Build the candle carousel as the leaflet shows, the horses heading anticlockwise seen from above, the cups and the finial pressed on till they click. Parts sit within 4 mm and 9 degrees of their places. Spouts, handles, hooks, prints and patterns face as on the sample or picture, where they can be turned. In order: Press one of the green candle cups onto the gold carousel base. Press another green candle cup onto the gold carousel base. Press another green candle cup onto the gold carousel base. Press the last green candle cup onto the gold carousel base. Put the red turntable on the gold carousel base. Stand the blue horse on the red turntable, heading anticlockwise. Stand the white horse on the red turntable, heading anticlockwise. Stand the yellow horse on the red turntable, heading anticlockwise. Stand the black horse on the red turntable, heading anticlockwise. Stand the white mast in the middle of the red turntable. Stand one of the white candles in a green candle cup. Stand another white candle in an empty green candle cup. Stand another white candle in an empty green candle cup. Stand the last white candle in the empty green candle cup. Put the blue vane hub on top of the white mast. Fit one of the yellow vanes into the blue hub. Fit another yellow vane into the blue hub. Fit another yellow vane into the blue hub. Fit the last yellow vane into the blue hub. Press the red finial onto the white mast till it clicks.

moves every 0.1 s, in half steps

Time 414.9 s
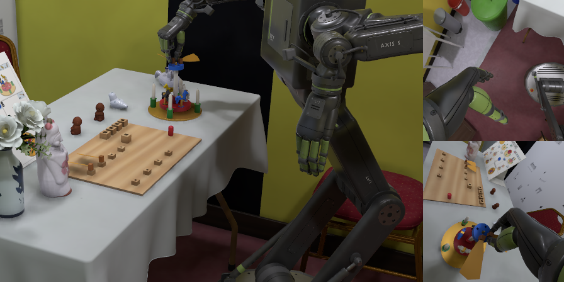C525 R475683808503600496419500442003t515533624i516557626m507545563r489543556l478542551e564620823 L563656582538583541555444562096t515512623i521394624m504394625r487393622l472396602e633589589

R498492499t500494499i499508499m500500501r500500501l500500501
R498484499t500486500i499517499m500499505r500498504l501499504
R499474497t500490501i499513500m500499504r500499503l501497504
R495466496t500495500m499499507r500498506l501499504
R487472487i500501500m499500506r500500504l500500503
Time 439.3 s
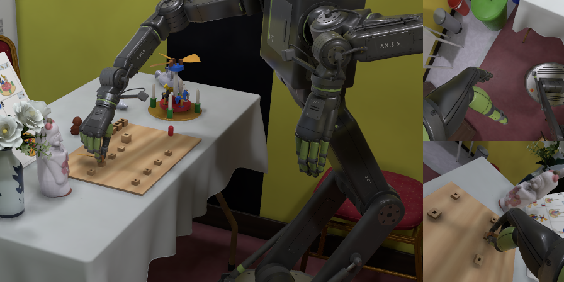C525 R433720687501600499463500407000t515535624i517557625m507543569r490540561l479540555e476635766 L563657582538583542555444562096t515512623i521394624m504394625r487393622l472396602e633588590

R501494503
R501488503m500500497r500501497l500500498
R499484502
R499478502m500500497r500501498l500501498
R501472503
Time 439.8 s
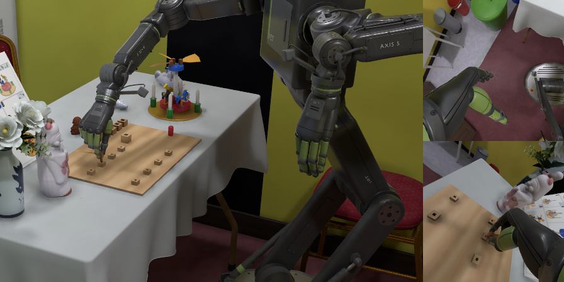C525 R433716687501600499463499407000t515536624i517557625m507544564r490541557l478541552e476634767 L563657582538583542555444562096t515512623i521394624m504394625r487393622l472396602e633588590

R501466503
R502460501m500501499r500501499l500501499
R501452504500498500500
R502446511500496500500
R503444522500492500500
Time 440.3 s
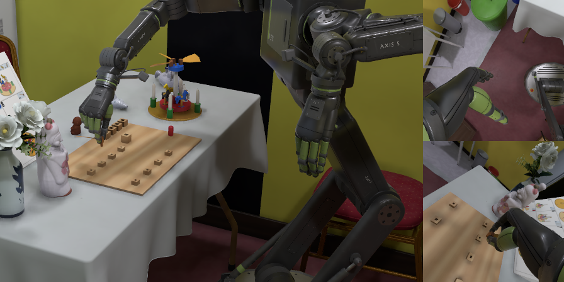C525 R433706688500600499464500407000t515536624i517557625m507545563r490542556l478542551e476627771 L563657582538583542555444562096t515512623i521394624m504394625r487393622l472396602e633588590

R504444533500486500500
R505446546500478500500
R508452558500472500500
R508462562500466500500
R509472560500464500500
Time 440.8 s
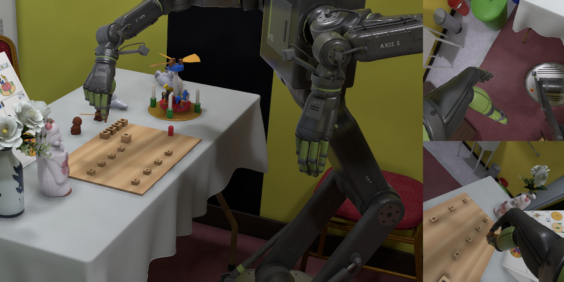C525 R434692702500600500488499401000t515536624i517557625m507545563r490542556l478542550e480623782 L563657582538583542555444562096t515512623i521394624m504394625r487393622l472396602e633588589

R510480558501464498500
R511484554501464498500
R511488554500462500500
R513490555500462500500
R515490556500462500500
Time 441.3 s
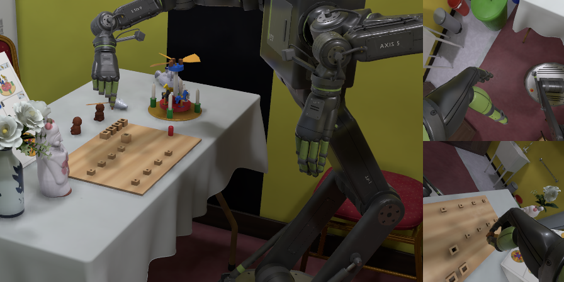C525 R437689716500600499519499402000t515536624i517557625m507545563r490542556l478542550e483624788 L563657582538583542555444562096t515512623i521394624m504394625r487393622l472396602e633588590

R515490554500462500500
R518494553500464500500
R521494551500464500500t502511497r499501500
R524494553500462500500
R527496551500462500500
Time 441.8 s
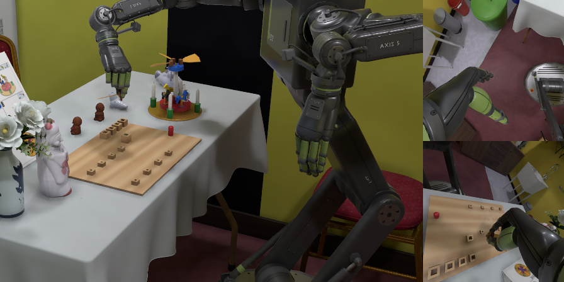C525 R442687731499600498555499416000t515536624i517557625m507545563r490543556l478542550e485623791 L563656582538583542555444562096t515512623i521394624m504394625r487393622l472396602e633588590

R530498548500464500500
R533498547501464498500
R533498545501462498500
R534498543500462500500
R536496544500464500500
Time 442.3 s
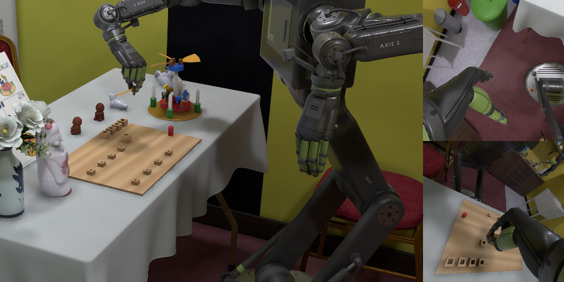C525 R451687743500600498580499440000t515536624i517557625m507545563r490543556l478542550e488623795 L563656582538583542555444562096t515512623i521394624m504394625r487393622l472396602e633588590

R538496543500464500500
R538496543500464500500
R536496542500464500500
R536494542500462500500
R536492544501462498500
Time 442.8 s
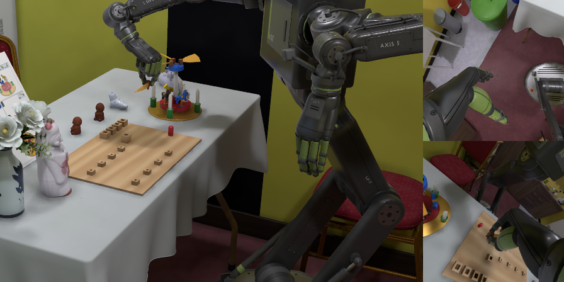C525 R461686755500600497596499471000t515536624i517557625m507545563r490543556l478542550e493621801 L563656582538583542555444562096t515512623i521394624m504394625r487393622l472396602e633588590

R534492543501464498500
R533490545500464500500e522484522
R531490546500462500500
R528488548500462500500
R526486547501464498500
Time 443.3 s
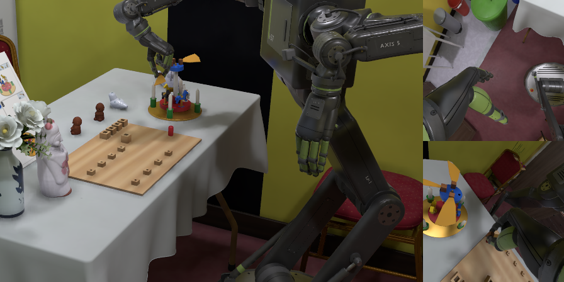C525 R469683768501600497600500506000t515536624i517557625m507545563r490543556l478542550e499618807 L563656582538583542555444562096t515512623i521394624m504394625r487393622l472396602e633588590

R526486549501464498500
R524486548500464500500
R523484550502464501500
R523482556502464501500
R524482561501464498500
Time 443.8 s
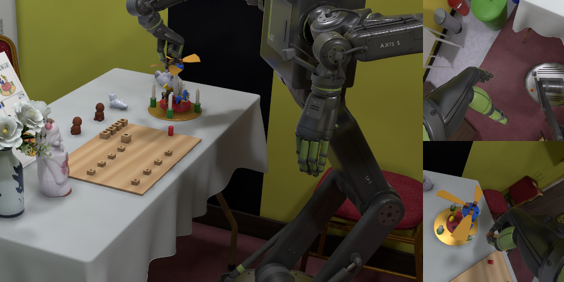C525 R475679782501600498592500539000t515536624i517557625m507545563r490543556l478542550e508615813 L563656582538583542555444562096t515512623i521394624m504394625r487393622l472396602e633588590

R525482570501468498500
R525482574500474500500
R522490567500482500500
R516498552500490500500
R509506535
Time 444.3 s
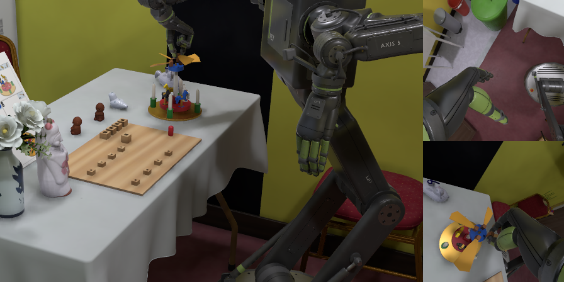C525 R481677798502600497584500555000t515536624i517557625m507545563r490543556l478542550e521613820 L563656582538583542555444562096t515512623i521394624m504394625r487393622l472396602e633588590

R504512518
R500510506
hold
hold
hold
R500498500500498500500
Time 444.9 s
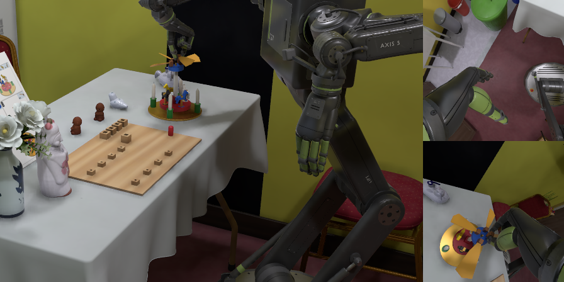C525 R481679800502600498584500555000t515536624i517557625m507545563r490543556l478542550e522613820 L563656582538583542555444562096t515512623i521394624m504394625r487393622l472396602e633588590

hold
hold
hold
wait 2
R499502491503504497500
R497502484507508492500e470490490 Le500502500
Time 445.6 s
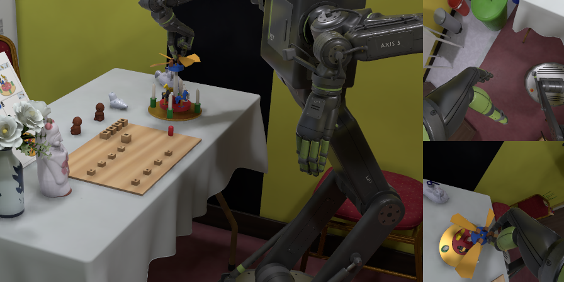C525 R481679799504600499584498554000t515536624i517557625m507545563r490543556l478542550e521613820 L563656582538583542555444562096t515512623i521394624m504394625r487393622l472396602e633588590

R497500484510510491500e465488486
R494496485511512493500e466488488
Re479494493
hold
R500498500501500498500
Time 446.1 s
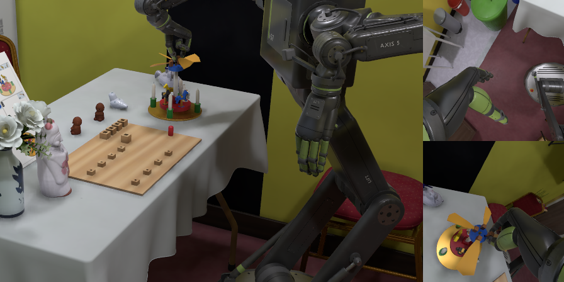C525 R481679797508600504587491549000t515536624i517557625m507545563r490543556l478542550e515611818 L563656582538583542555444562096t515512623i521394624m504394625r487393622l472396602e633588589

hold
R500498500500500500500
hold
hold
Rt503511496
hold
